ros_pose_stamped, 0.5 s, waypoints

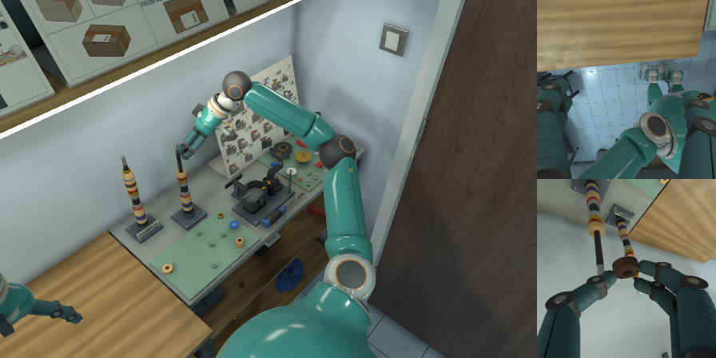R 626 -159 327, 34 52 -78, -68 71 17, 22, tips 0 -20 145, 12 21 147, -12 16 146. L 292 328 396, 0 0 -100, 0 -100 0, 126, tips 0 75 145, 12 -74 147, -12 -74 147. Base. Camera -176 228 1058, 55 -46 -70, -64 -77 1
right_pose: {position: {x: 0.6263, y: -0.1594, z: 0.3265}, orientation: {x: -0.327, y: 0.885, z: 0.196, w: 0.267}}
right_gripper: {position: 0.0218}
right_thumb: {thumb_x: 0.0000, thumb_y: -0.0203, thumb_z: 0.1453}
right_index: {index_x: 0.0115, index_y: 0.0211, index_z: 0.1468}
right_middle: {middle_x: -0.0115, middle_y: 0.0160, middle_z: 0.1457}
left_pose: {position: {x: 0.2924, y: 0.3277, z: 0.3961}, orientation: {x: -1.000, y: 0.000, z: 0.000, w: 0.000}}
left_gripper: {position: 0.1261}
left_thumb: {thumb_x: 0.0000, thumb_y: 0.0751, thumb_z: 0.1454}
left_index: {index_x: 0.0115, index_y: -0.0741, index_z: 0.1465}
left_middle: {middle_x: -0.0115, middle_y: -0.0741, middle_z: 0.1465}
base: {forward: 0.0000, left: 0.0000, turn_left: 0.000}

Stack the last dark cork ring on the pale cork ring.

right_pose: {position: {x: 0.6782, y: -0.1613, z: 0.3447}, orientation: {x: -0.331, y: 0.884, z: 0.196, w: 0.266}}
right_gripper: {position: 0.0060}
right_thumb: {thumb_x: 0.0000, thumb_y: -0.0112, thumb_z: 0.1425}
right_index: {index_x: 0.0115, index_y: 0.0102, index_z: 0.1440}
right_middle: {middle_x: -0.0115, middle_y: 0.0129, middle_z: 0.1448}
left_pose: {position: {x: 0.2926, y: 0.3277, z: 0.3961}, orientation: {x: -1.000, y: 0.000, z: 0.000, w: 0.000}}
